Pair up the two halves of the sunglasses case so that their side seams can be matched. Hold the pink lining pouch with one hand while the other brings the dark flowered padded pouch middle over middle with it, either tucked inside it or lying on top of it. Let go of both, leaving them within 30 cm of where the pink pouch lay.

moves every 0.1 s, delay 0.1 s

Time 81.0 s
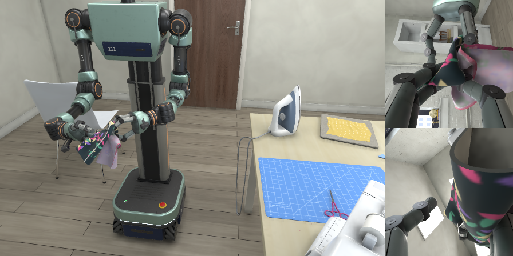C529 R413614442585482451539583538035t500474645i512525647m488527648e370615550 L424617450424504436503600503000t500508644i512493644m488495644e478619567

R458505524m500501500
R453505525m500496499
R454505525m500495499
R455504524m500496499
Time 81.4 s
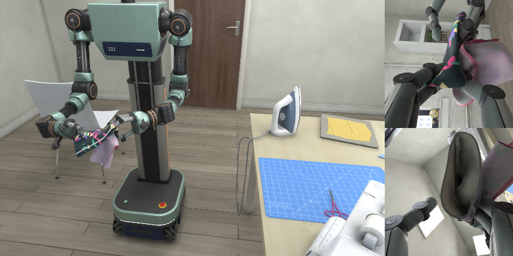C529 R396617451585483451539583539035t500474645i512525647m488528648e356617559 L423617450423503436502600502000t500508644i512494644m488495643e478619566

R466503519
R483501511
hold
R501499500
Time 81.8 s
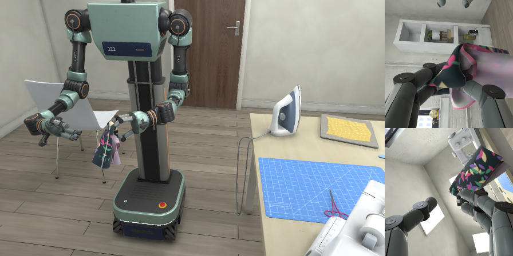C529 R385618457585482451539583539034t500474645i512524647m488525647e349617564 L423617450423503436502600502000t500508645i512494644m488495643e478619566

R501499500
hold
hold
hold
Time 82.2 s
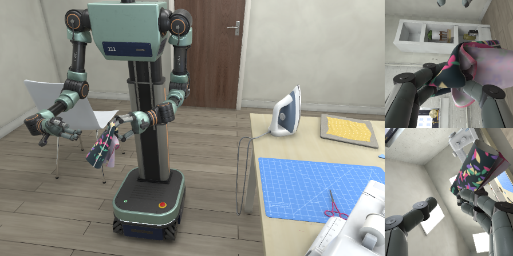C529 R385618457585482451539583539034t500474645i512524647m488525647e349617563 L423617450423503436502600502000t500508645i512494644m488495643e478619566

hold
hold
hold
hold
